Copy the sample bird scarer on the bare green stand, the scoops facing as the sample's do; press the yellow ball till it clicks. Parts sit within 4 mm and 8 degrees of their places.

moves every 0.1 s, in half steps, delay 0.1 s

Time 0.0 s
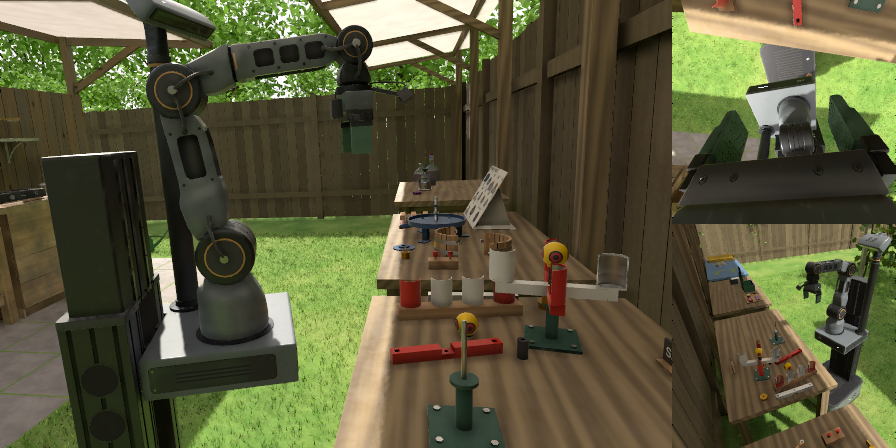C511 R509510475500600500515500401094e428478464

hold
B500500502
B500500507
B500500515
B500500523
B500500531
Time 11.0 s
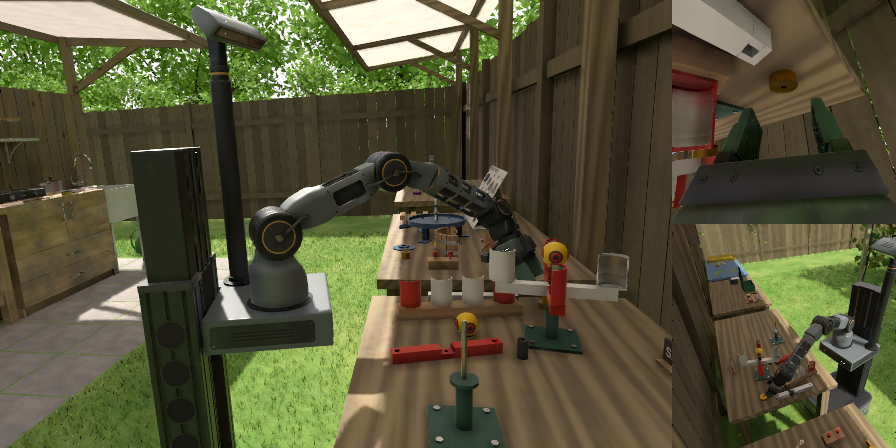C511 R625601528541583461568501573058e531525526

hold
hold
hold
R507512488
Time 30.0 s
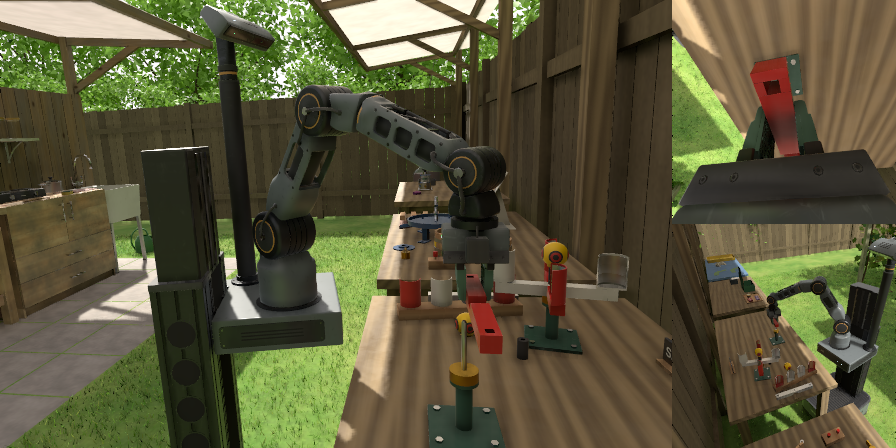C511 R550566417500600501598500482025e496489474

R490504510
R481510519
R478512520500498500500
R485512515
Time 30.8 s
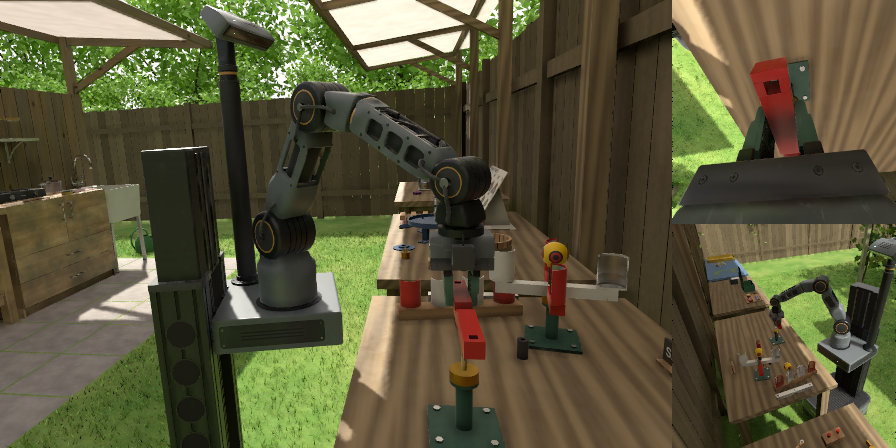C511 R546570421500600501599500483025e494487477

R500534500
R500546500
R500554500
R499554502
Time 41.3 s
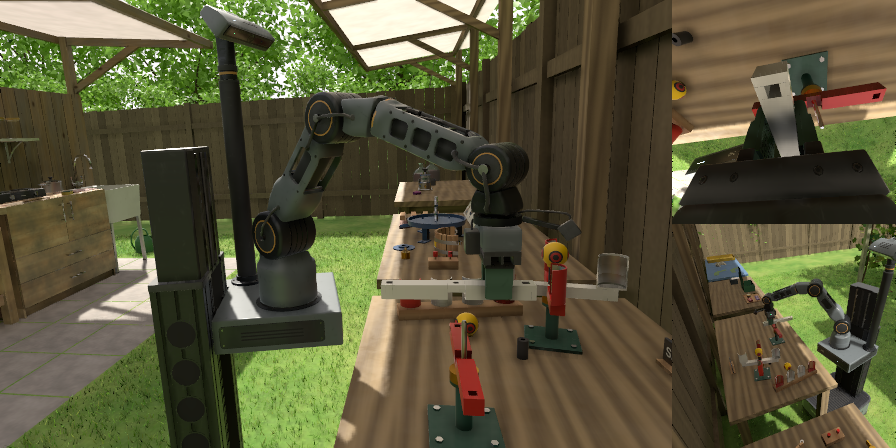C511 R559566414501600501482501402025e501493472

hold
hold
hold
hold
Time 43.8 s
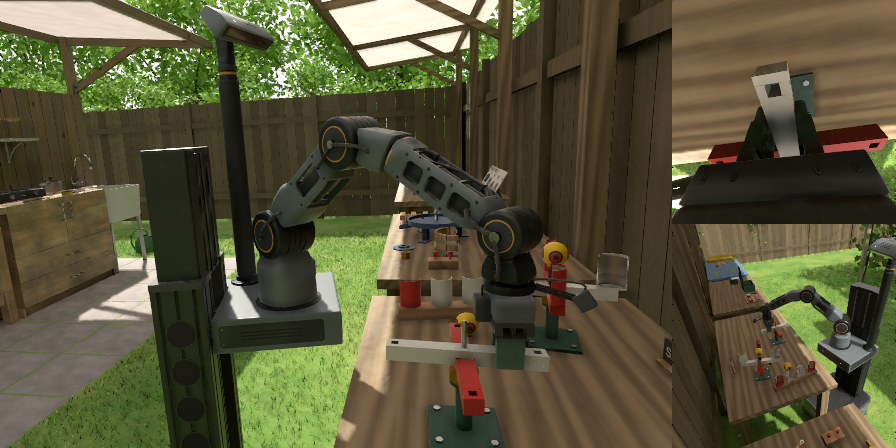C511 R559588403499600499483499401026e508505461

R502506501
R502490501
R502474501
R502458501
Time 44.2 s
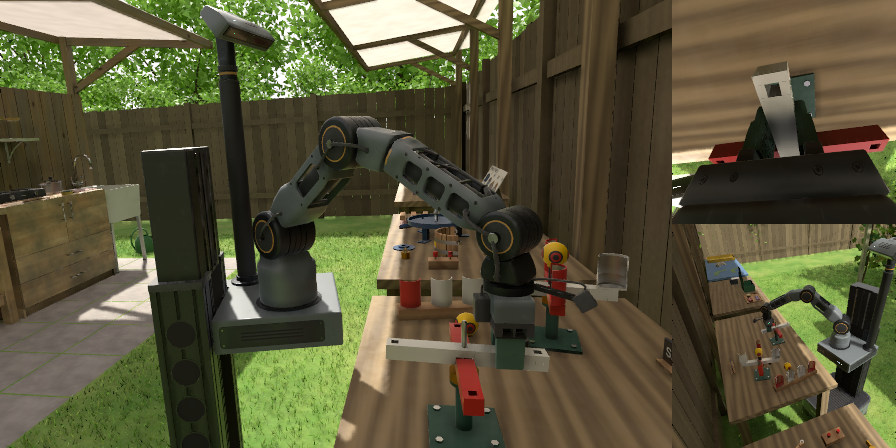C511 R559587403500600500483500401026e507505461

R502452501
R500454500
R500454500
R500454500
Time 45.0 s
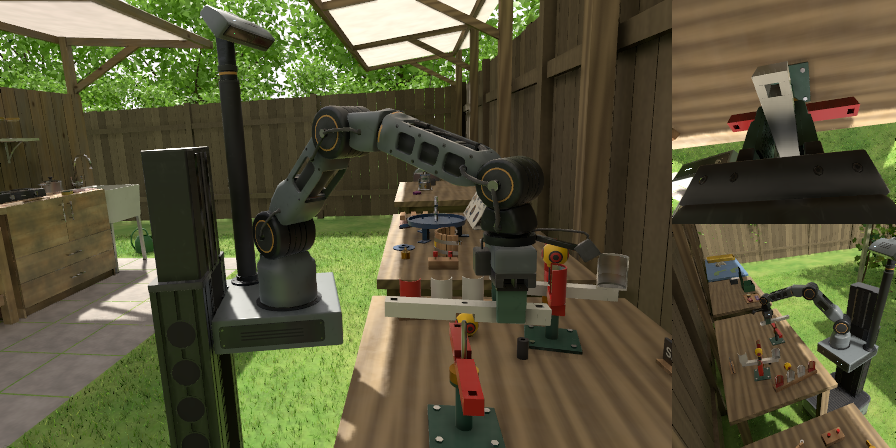C511 R559569403501600500483500401025e504500464

R478486477
R480492478
R487498486
hold
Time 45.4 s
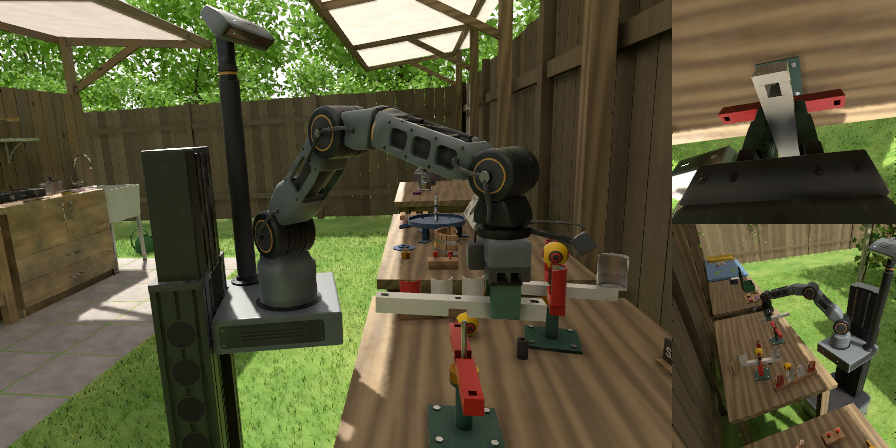C511 R555566399501600500483500401025e502500463

R501500503
hold
hold
hold
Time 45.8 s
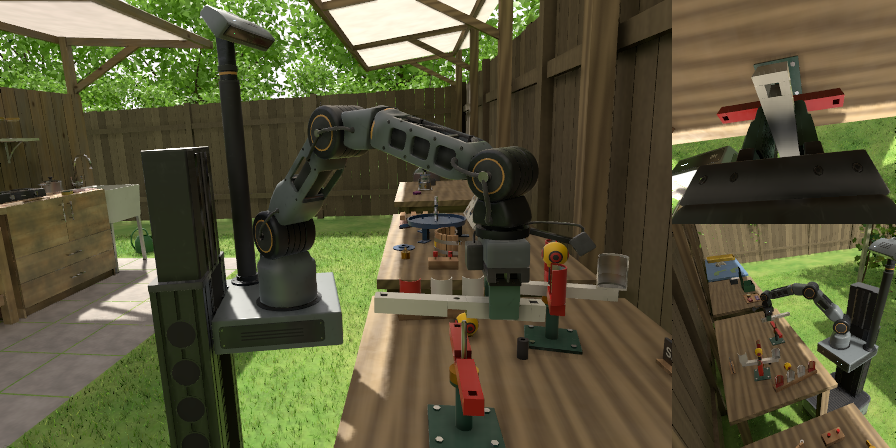C511 R555566399501600500483500401025e502500463

R509504509499500497500
R519510519498500495500
R522512523498500495500
R517512518500498496500
R510512510
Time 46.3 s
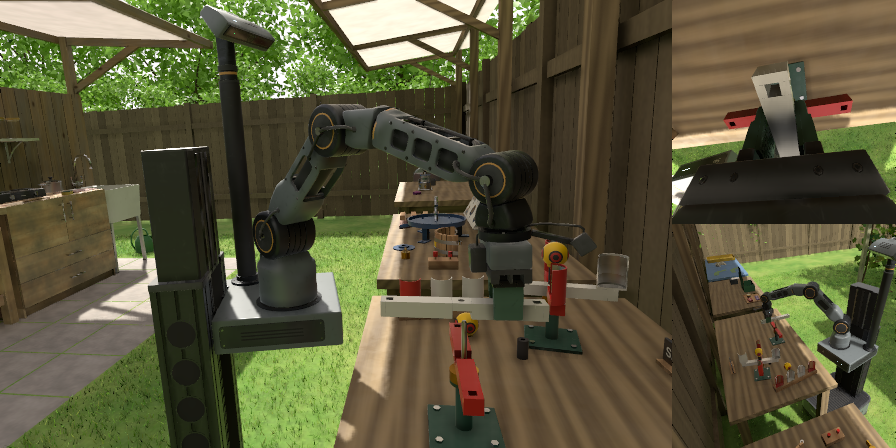C511 R558568402504600499483500401025e503499464

R504514505501500498500
R502514501
R500516500
R499528502
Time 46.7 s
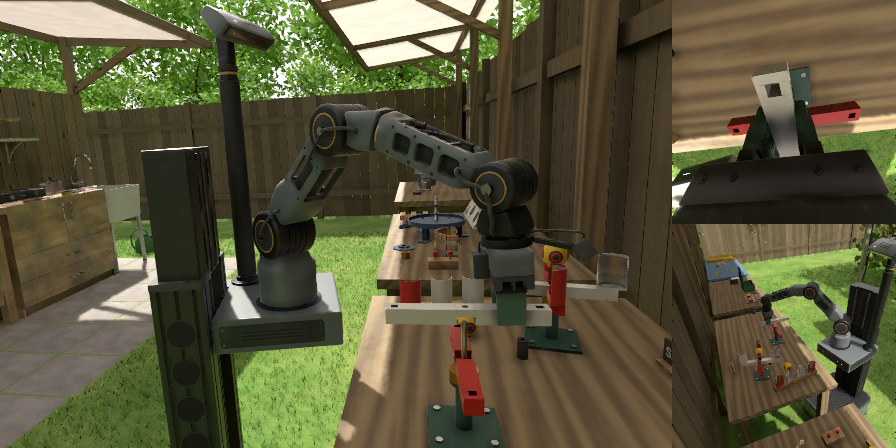C511 R559571403505600500483501401025e503499464

R499540502
R499548502
R500552500
R500546500
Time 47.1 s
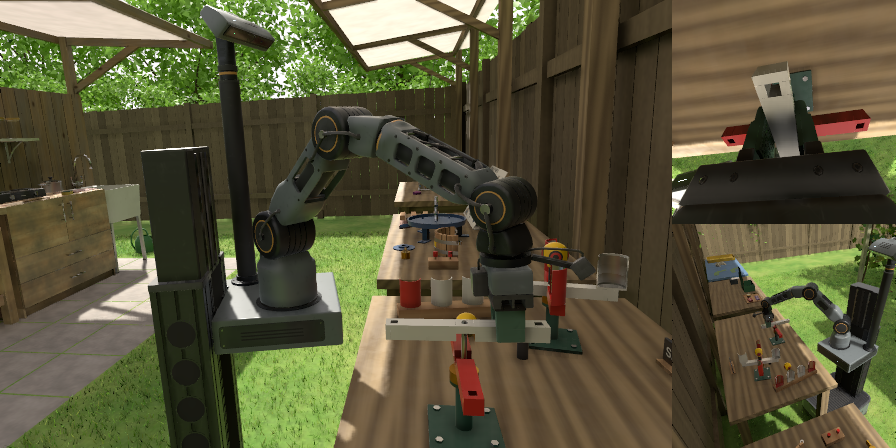C511 R559577403505600500483501401026e504501463

R500536500
R500520500
hold
hold
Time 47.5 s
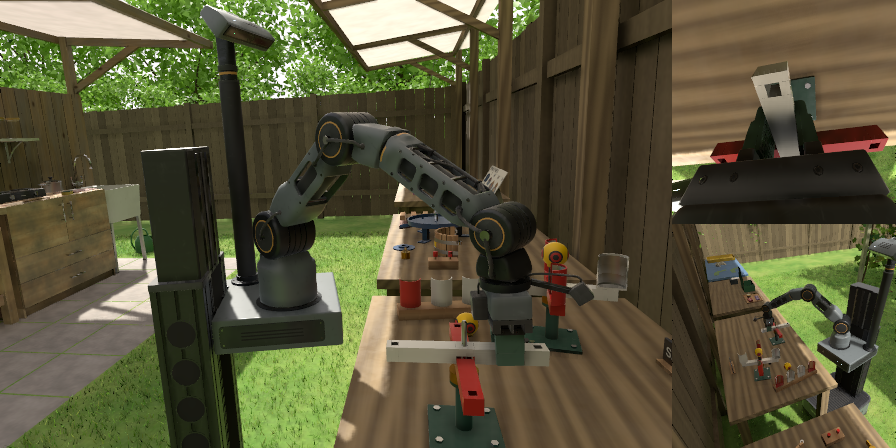C511 R559586403505600500483501401025e506503461

R500504500
R500508500
R499512502
R499514502
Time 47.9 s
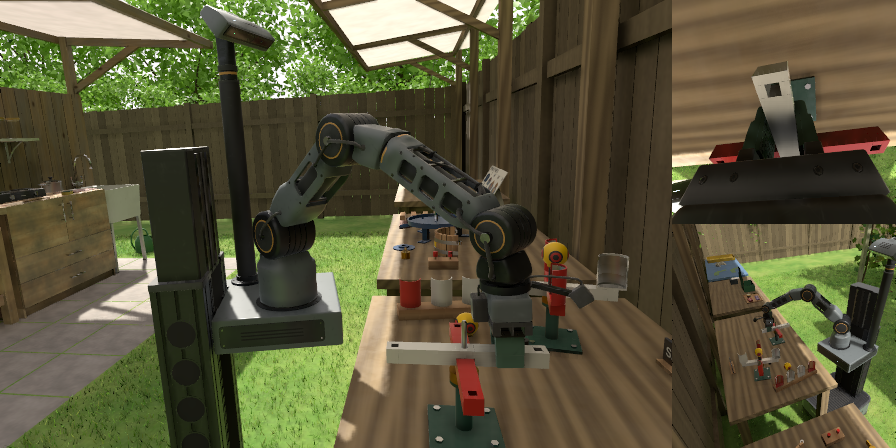C511 R559587403505600500483501401026e506503461

R500518500
R500522500
hold
hold
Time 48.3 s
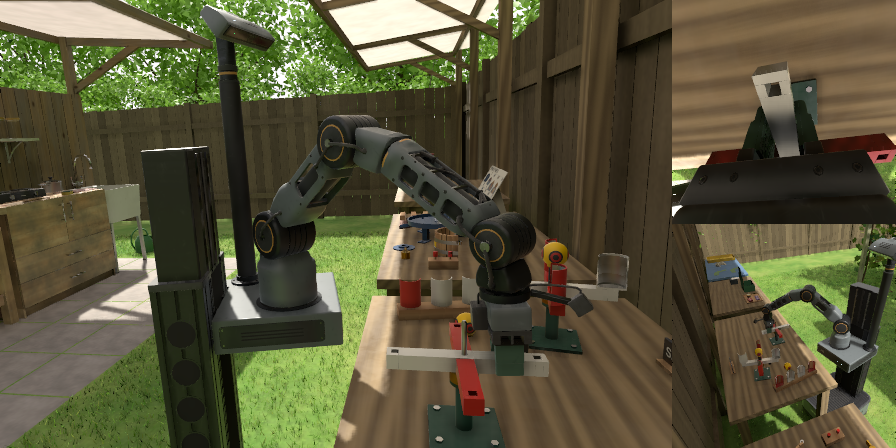C511 R559590403505600500483501401026e506504461

R500500500
hold
R500500500500500500514
hold
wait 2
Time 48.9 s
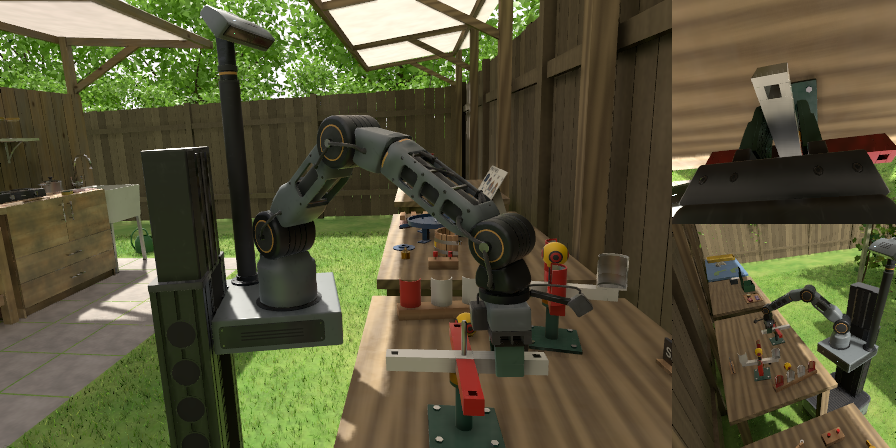C511 R559590403505600500483501401031e506504461

hold
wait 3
R500482500
R500462500
R502438501
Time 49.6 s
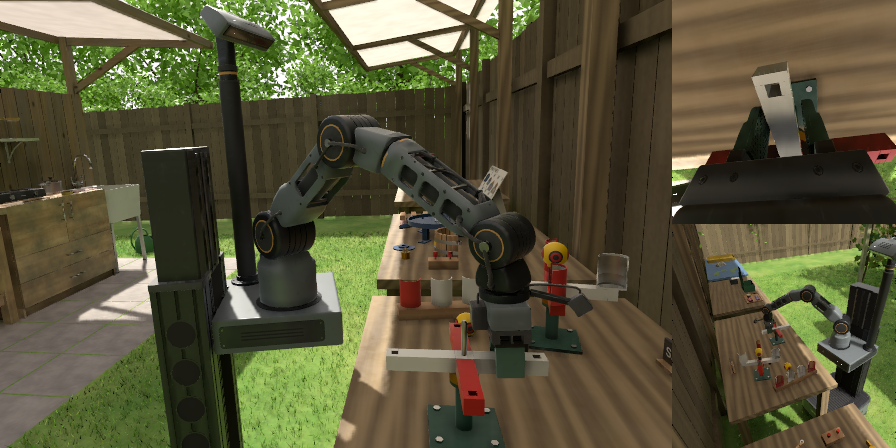C511 R559589403505600500483501401039e506504461

R504430509500500500496
R518458539499504497500
R532500571498508495500
R541530590498510495500
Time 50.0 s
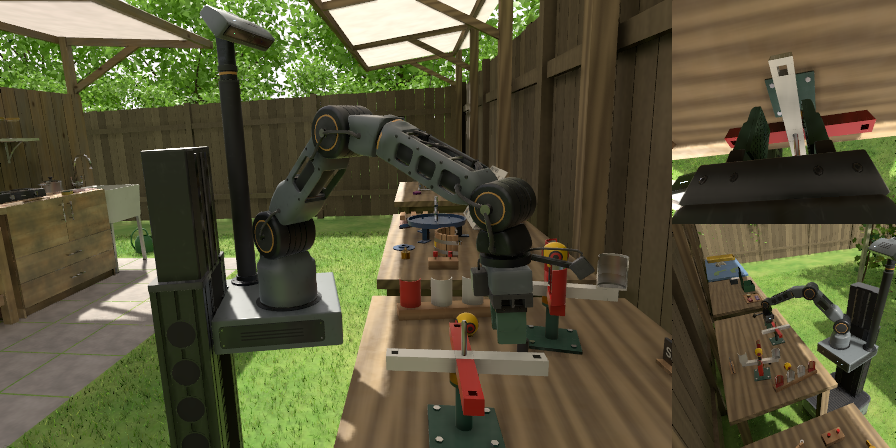C511 R561577406506600499482500402036e504499465

R542536591499510493500
R542536591498510492500
R543536593498510492500
R543536593499510493500
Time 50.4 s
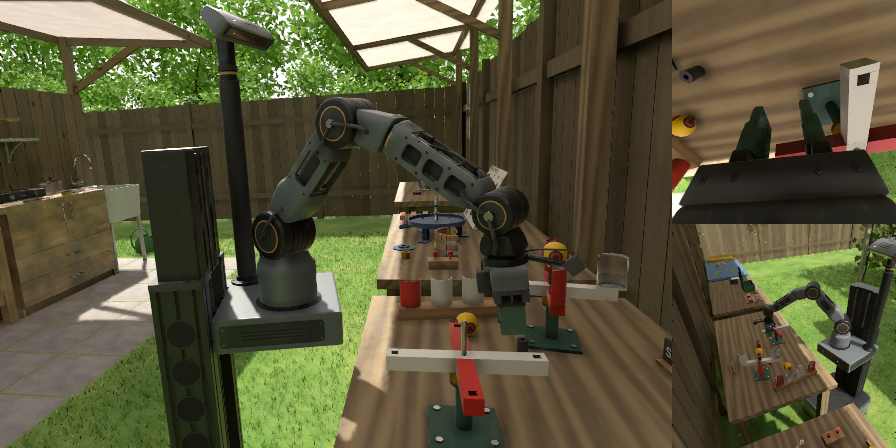C511 R570584425511599497475500403035e506495474

R542538591499510493500
R543542589499508493500
R544546584499508493500
R543550577498506495500
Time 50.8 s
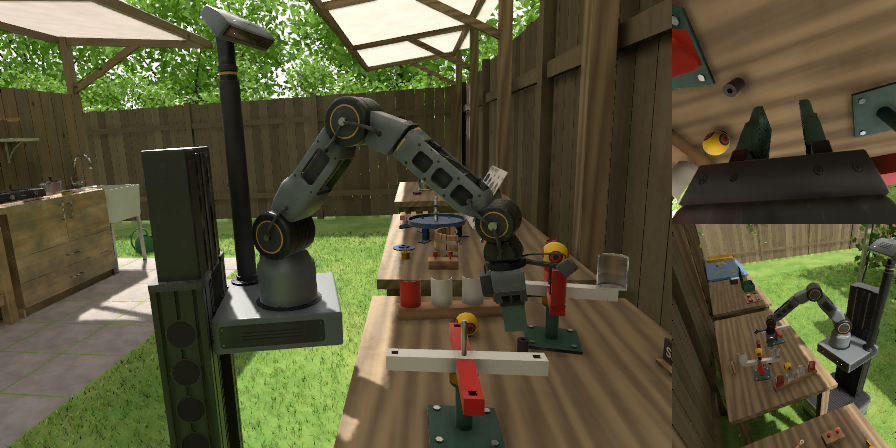C511 R579592444516599494468500405035e511495481

R540548569498506495500
R531538553
R521526534
R510512515
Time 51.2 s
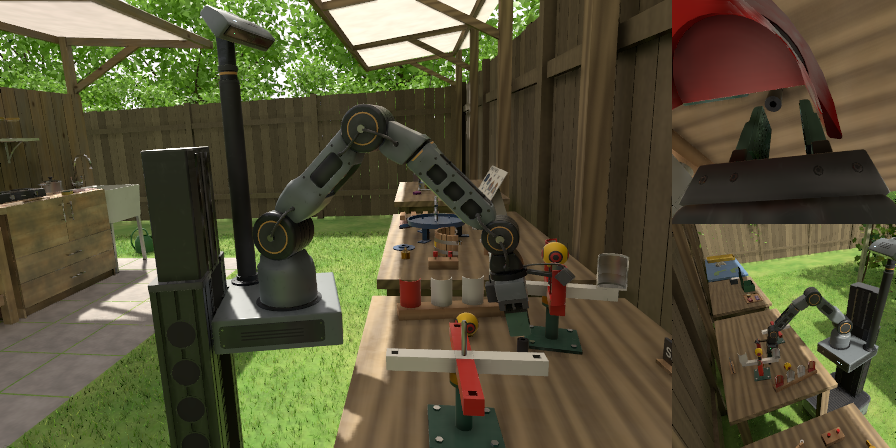C511 R587602459519598492464499407035e518499486

R503504504
R500500500
hold
R500502500
R501510498
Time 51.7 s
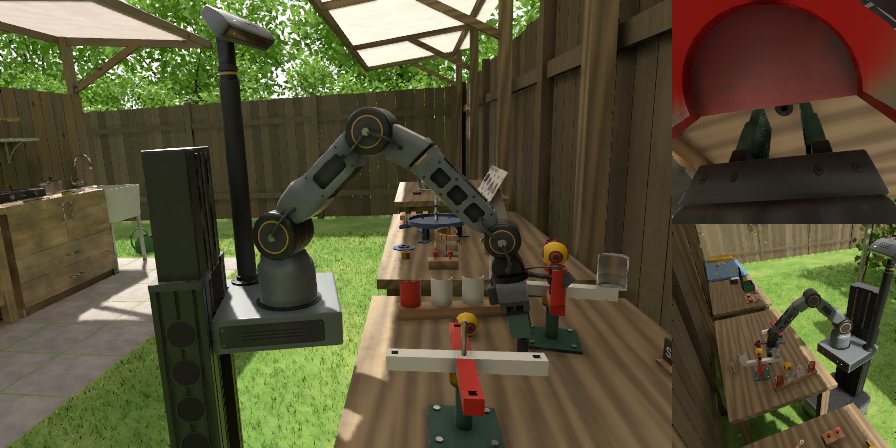C511 R589604461519598493464500407035e519500486

R504522497
R505532498
R505536498500502500464
R505532498
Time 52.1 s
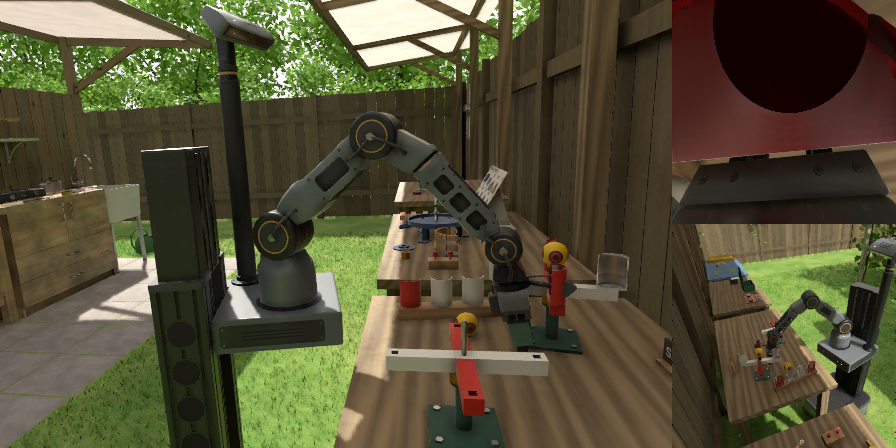C511 R589609460519598493464500407035e521502486

R504526497
R503514499
hold
R500500500
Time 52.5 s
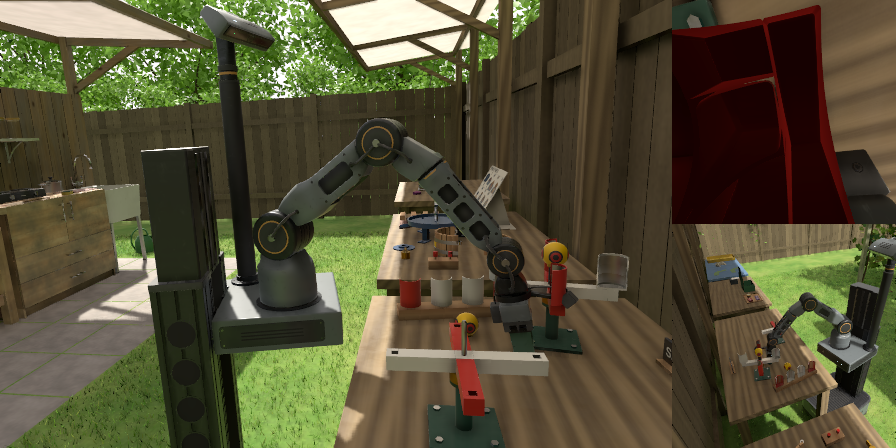C511 R590613460519598492463500407021e524506485

hold
hold
hold
R496484498
R491464495500502500500
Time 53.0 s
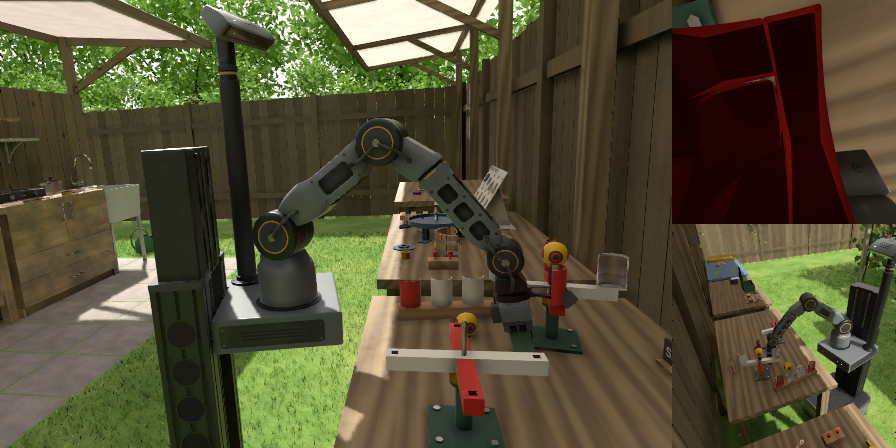C511 R590613460519598492463500407020e524506485

R477448479500512500500
R464440461500524500500
R457434445500532500500
R452430441500536500500
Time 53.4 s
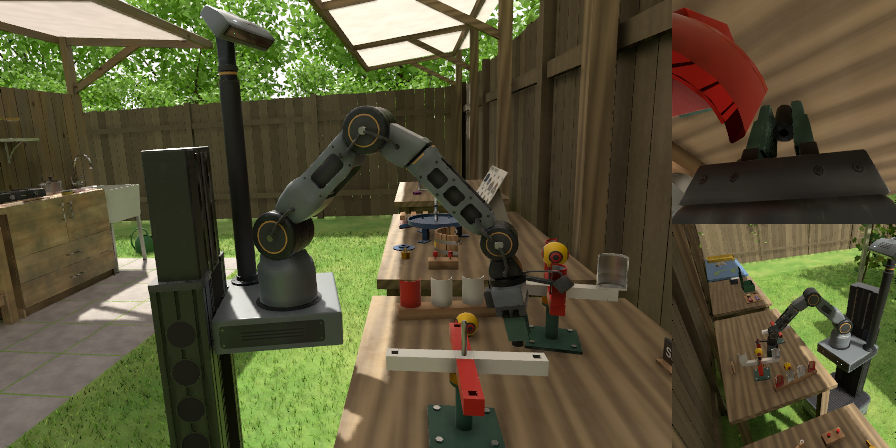C511 R585602454518598490453500412020e518499484

R451430438500536500500
R450430437499536502500
R450430437499536502500
R451430435500536500500
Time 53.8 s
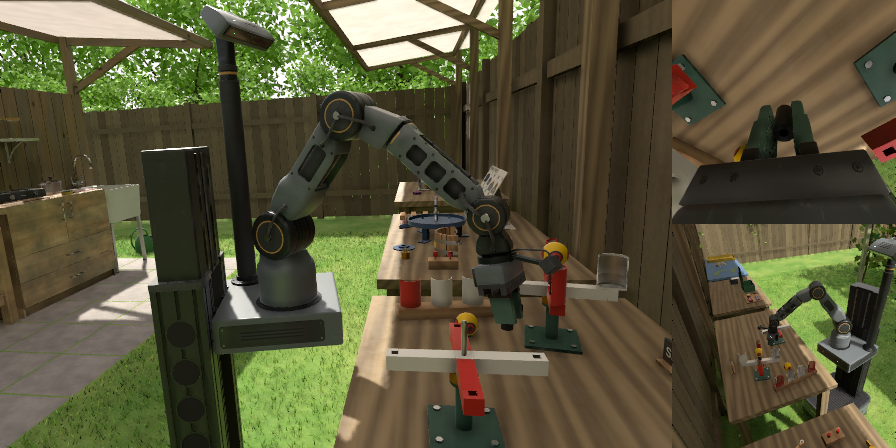C511 R574587441515598486431500427020e507492483

R452430436500536500500
R451430438500536500500
R450432437499536502500
R448434436499538502500
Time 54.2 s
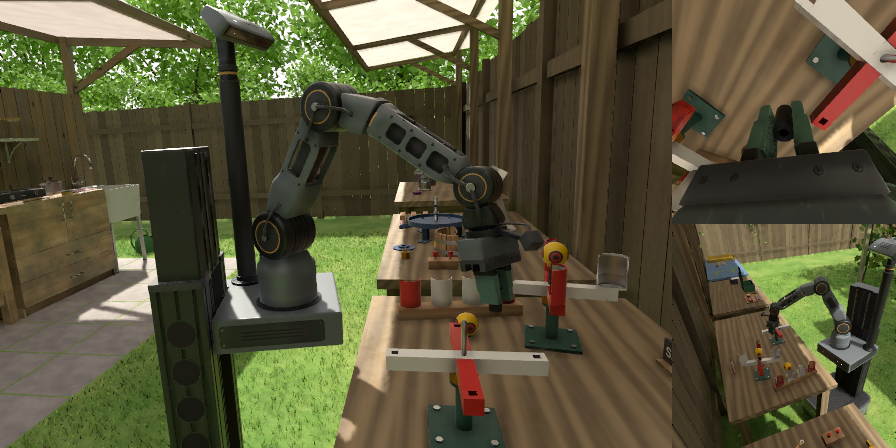C511 R563572428511598483415500448020e498487483

R446444431499536502500
R442458426500534500500
R440480425500530500500
R445500432500524500500
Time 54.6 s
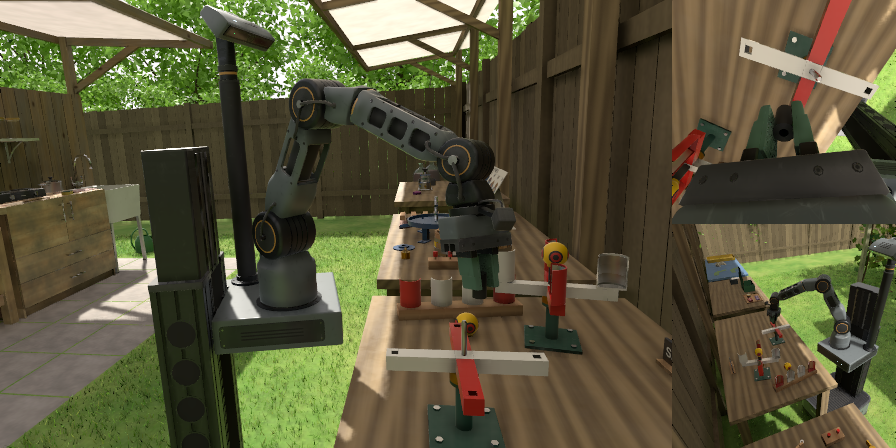C511 R551562413506598481404500471020e493485480

R459512449499516502500
R473512465499510502500
R488508484
R496502495498502499500
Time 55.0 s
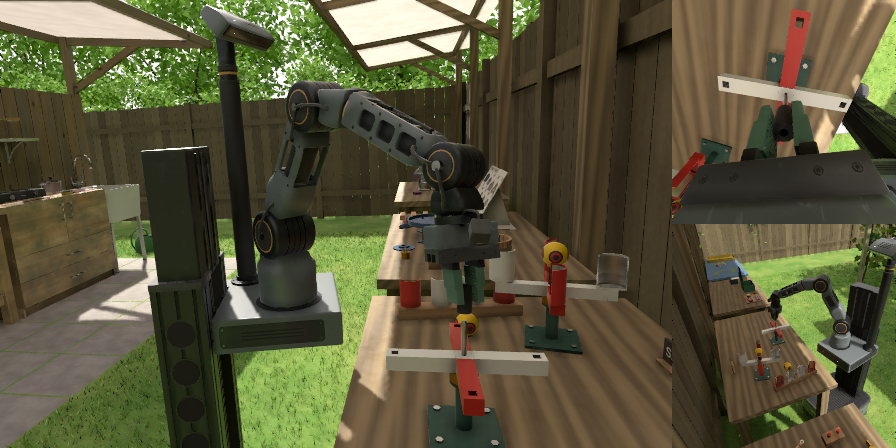C511 R543564404503598480402499482020e492487476

hold
hold
R504508505
R506516510
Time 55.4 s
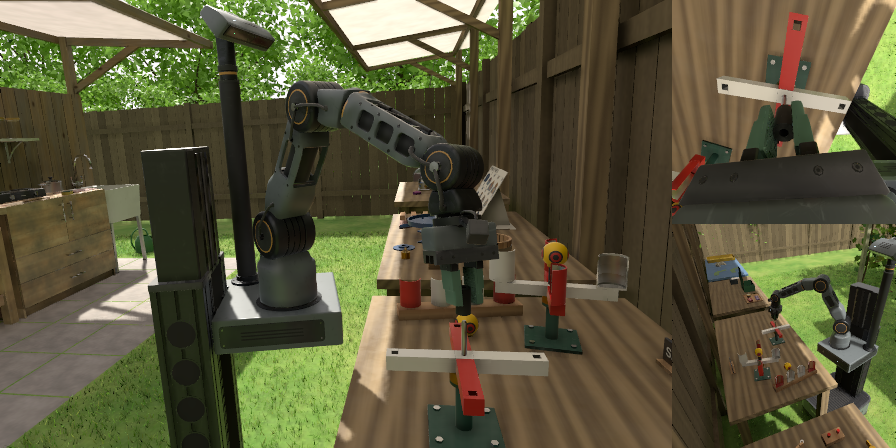C511 R543564404503598479402499483020e491487476

R505518507
R501516503
R500518500
R500520500
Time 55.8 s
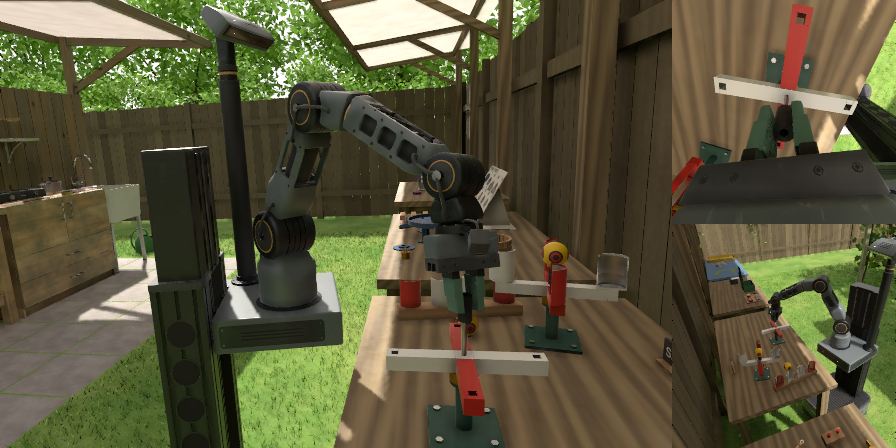C511 R544567405503598479402499483020e492487475

R500532500
R500544500
R500548500
R500544500
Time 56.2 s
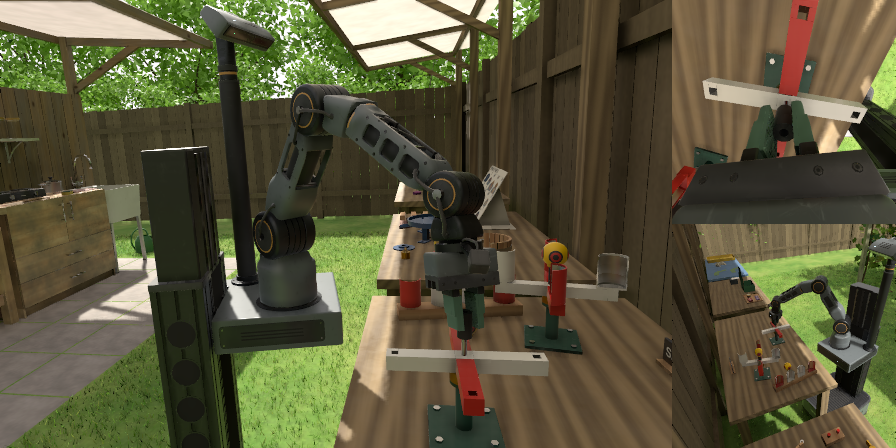C511 R544575405503598479402499482020e494489473

R500534500
R500522500
hold
R500502500
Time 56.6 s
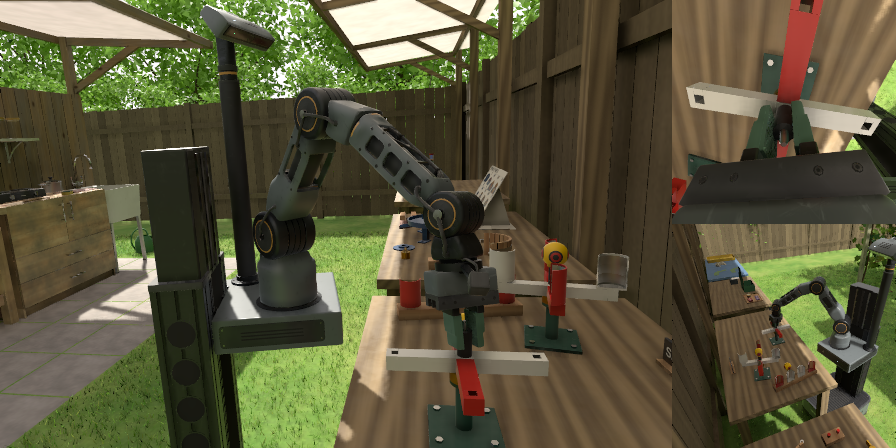C511 R544581405503598479402499483020e495490471

hold
hold
R500502500500500500516
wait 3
R500502500
hold
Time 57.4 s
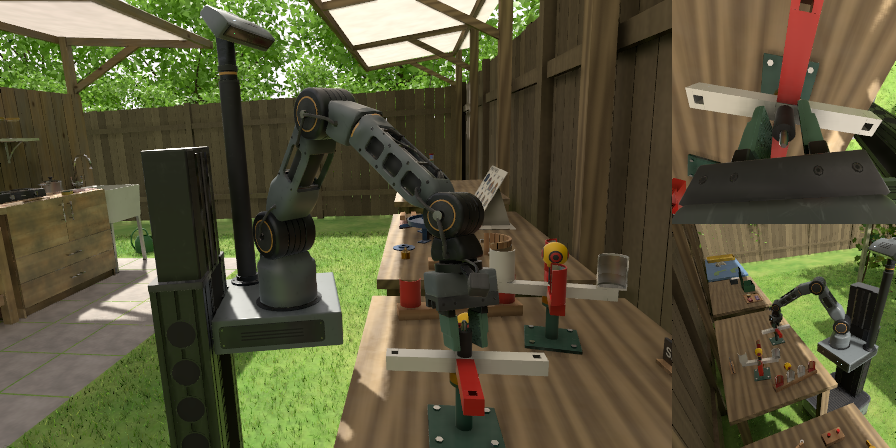C511 R544581405503598479402499483036e496491471

hold
hold
R500480500
R500458500
R499434502502500501500
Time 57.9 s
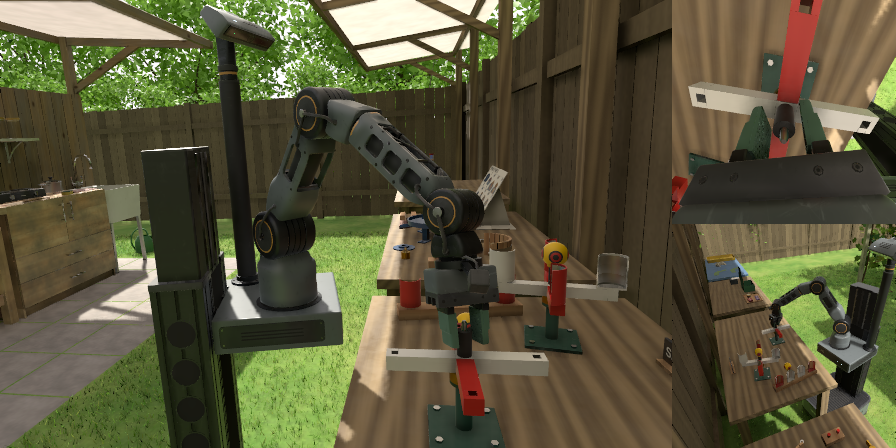C511 R544580405503598479402499483036e495490472

R502422510502502501530
R508446545504504500500
R514482584506504501500
R516508606506504501500
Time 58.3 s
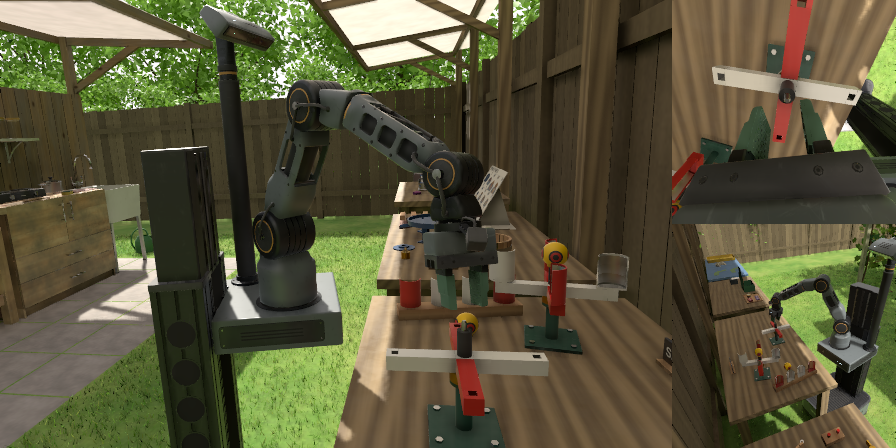C511 R545567411503598482401500484042e492486477

R516514610506506501500
R516518610506506501500
R517518609506506501500
R516518610507506499500
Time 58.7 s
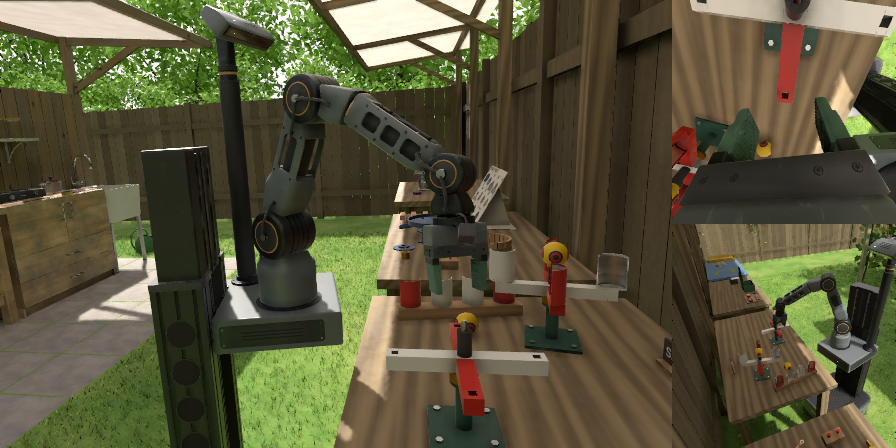C511 R548570434501599485401499488066e489482487

R516518610507506499500
R516518610506506501500
R516518610506506501500
R516518610509506500500
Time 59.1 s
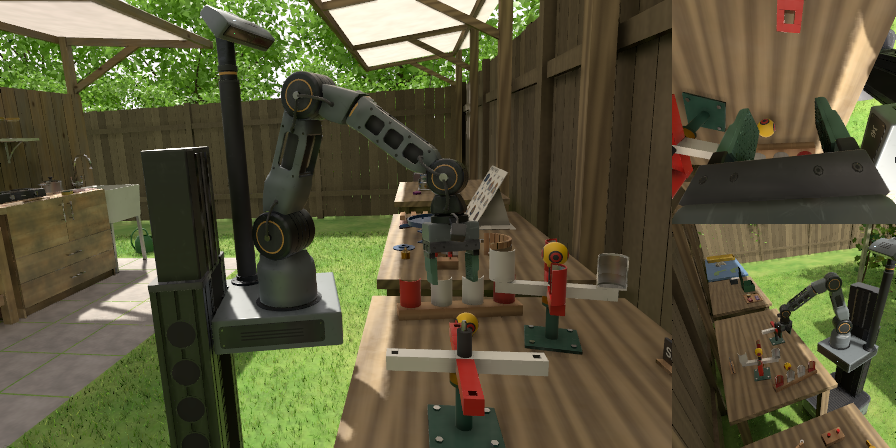C511 R552573457500599489400499493066e488480494

R516518610509506500500
R518518611506504501500
R518520611506504501500
R516522610507506499500
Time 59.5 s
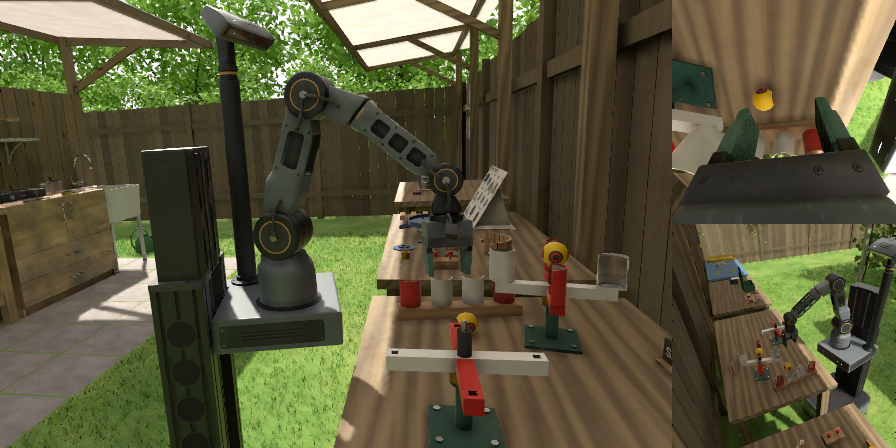C511 R555576477499600493400499496066e488480500

R517526609507506499500
R517530609506504501500
R518534607506504501500
R514536601504504500500
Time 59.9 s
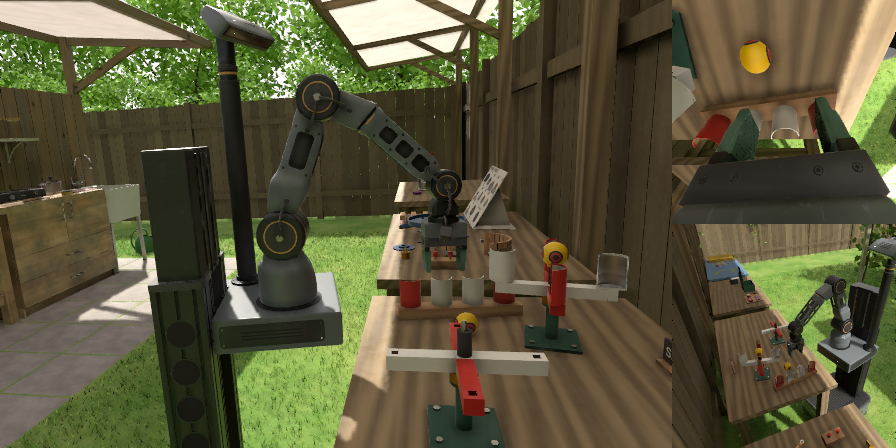C511 R559582503499600497400499500066e492481504

R513536591
R512530572504502497500
R509520548
R504510522
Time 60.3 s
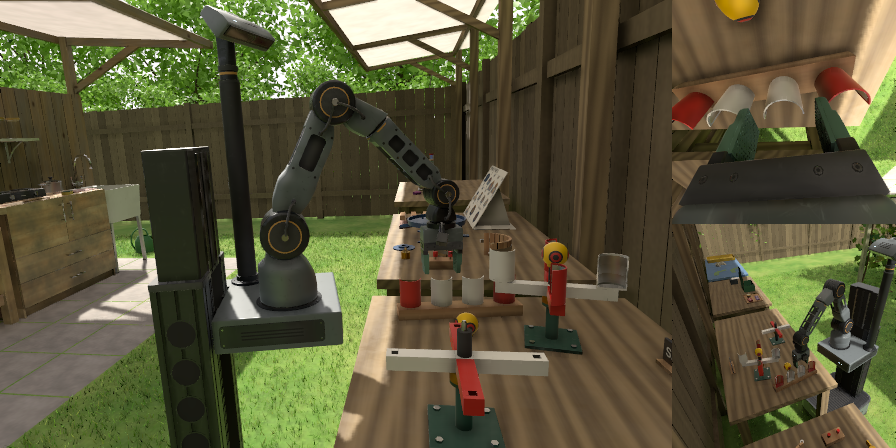C511 R562589519499600499400499502066e499483510

R502504508502500501500
hold
hold
R499516497
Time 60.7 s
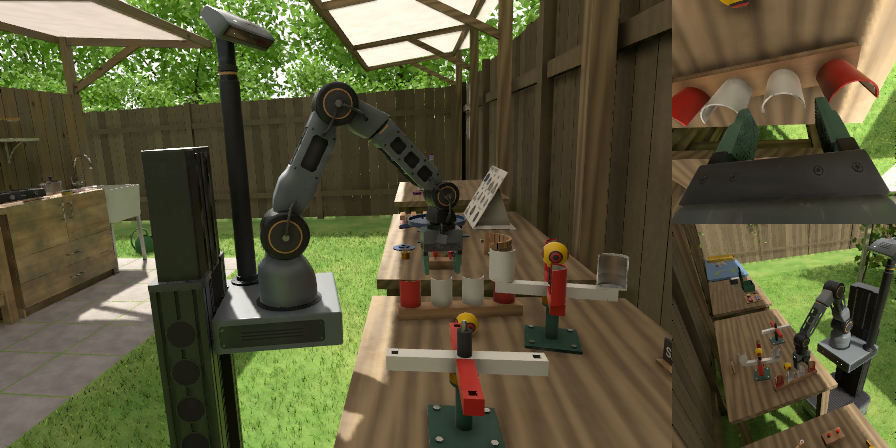C511 R562590521499600500400499502066e500484511

R500532496
R502544496
R501546498500502500493
R498544499
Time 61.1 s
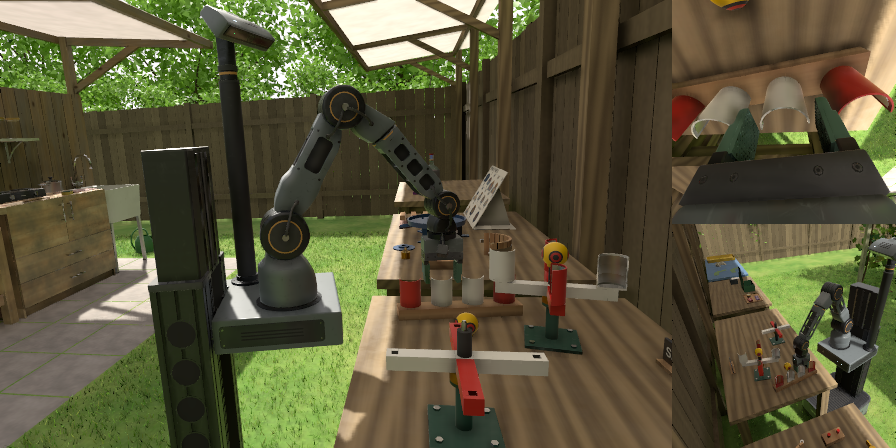C511 R562597521499600500400499502066e504486512

R500536500
R500520500500498500493
R500506500500498500493
R500500500500500500493
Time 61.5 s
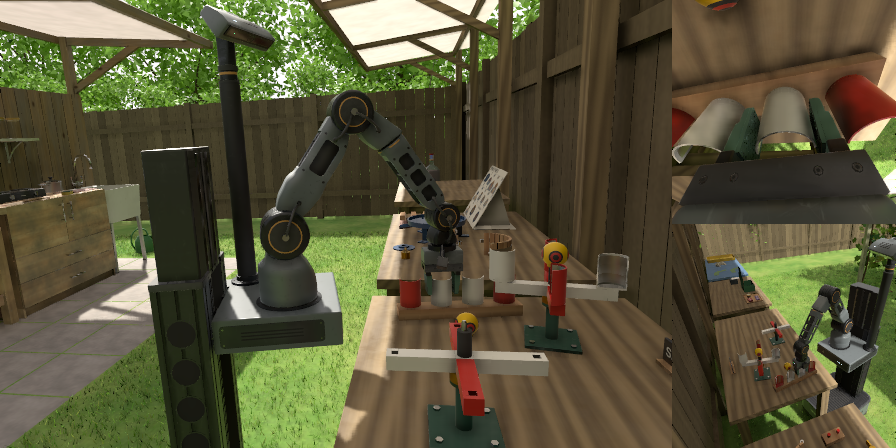C511 R562603521499600500400499502055e508489512

hold
R500500500500500500493
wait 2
R500482500
R500460500
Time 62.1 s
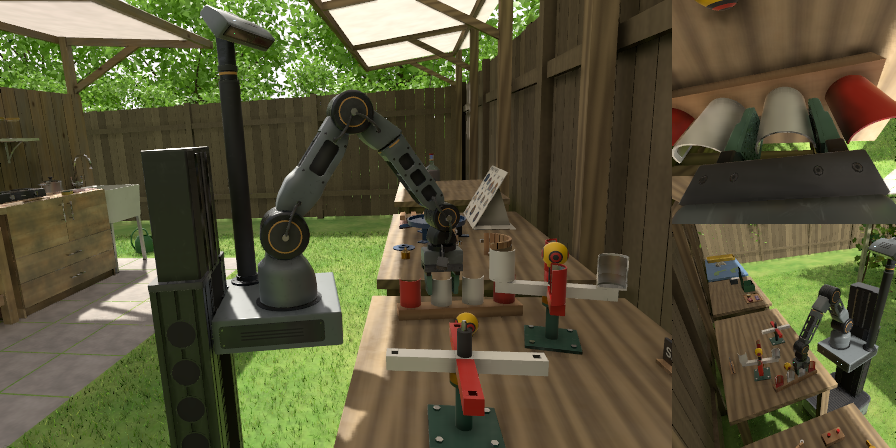C511 R562603521499600500400499502053e508489512

R497432496
R494420486500502500500
R482434452500504500500
R469460418500504500500
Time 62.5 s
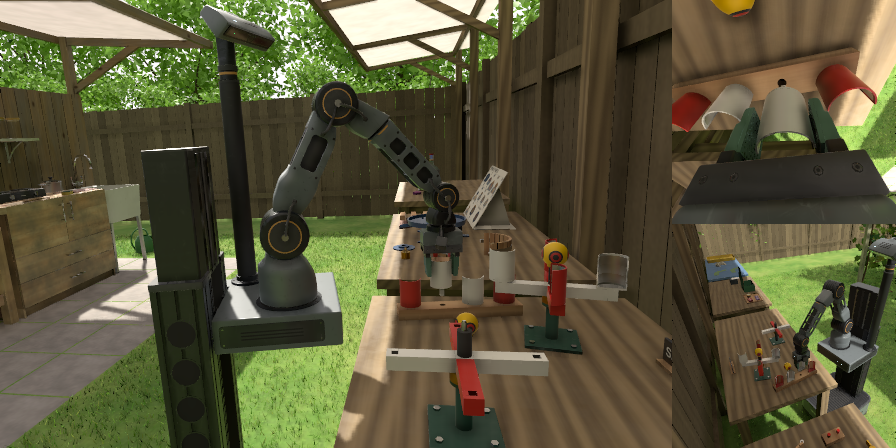C511 R561588519499600500400499503053e500484511

R460476400500504500500
R460480397
R460480397497504501500
R460480397497504501500
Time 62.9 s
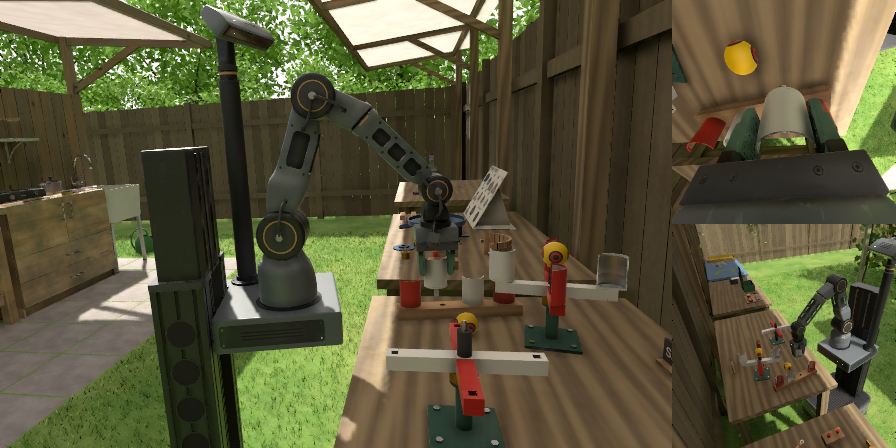C511 R553583498500600500400500506053e489480504

R460480397499504502500
R460480397500504500500
R460482397500504500500
R458482396497504501500
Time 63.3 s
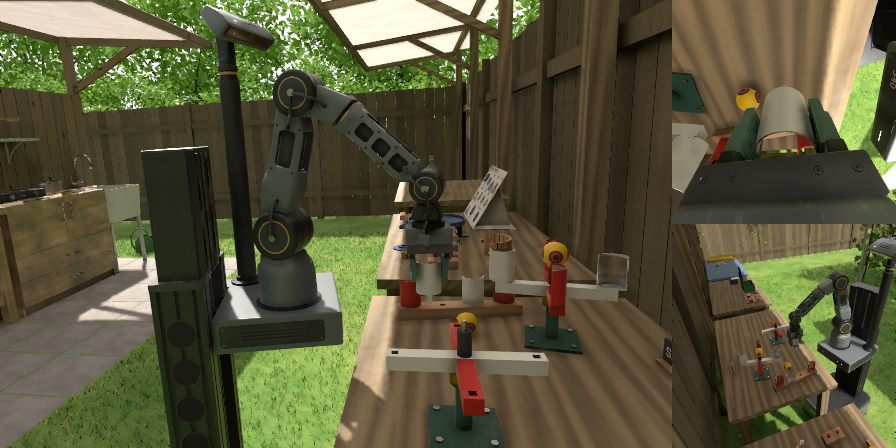C511 R544579477500600501400500509053e482478500

R460480397497504501500
R460480397499504502500
R461480395499504502500
R461482395499504502500
